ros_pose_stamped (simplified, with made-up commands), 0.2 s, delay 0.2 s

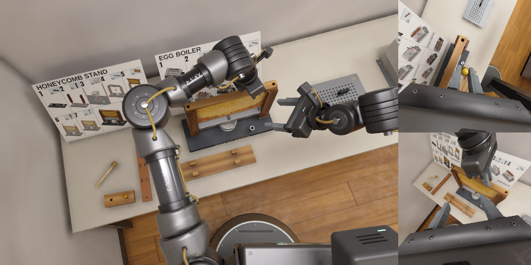R 477 51 467, 35 60 -72, 86 -50 0, 70. L 601 87 382, 13 -35 -93, -90 -44 4, 16. Base. Camera 146 231 1284, 32 4 -95, 0 -100 -5
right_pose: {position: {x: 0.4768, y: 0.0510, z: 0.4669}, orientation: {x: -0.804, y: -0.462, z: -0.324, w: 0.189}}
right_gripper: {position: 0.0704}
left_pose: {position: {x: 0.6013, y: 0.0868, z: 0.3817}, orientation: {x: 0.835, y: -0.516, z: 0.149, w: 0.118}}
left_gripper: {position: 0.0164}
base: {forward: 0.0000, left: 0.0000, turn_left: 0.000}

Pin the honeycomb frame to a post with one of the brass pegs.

right_pose: {position: {x: 0.4765, y: 0.0506, z: 0.4671}, orientation: {x: -0.804, y: -0.462, z: -0.325, w: 0.189}}
left_pose: {position: {x: 0.6505, y: 0.0195, z: 0.3808}, orientation: {x: 0.852, y: -0.493, z: 0.155, w: 0.089}}
left_gripper: {position: 0.0006}
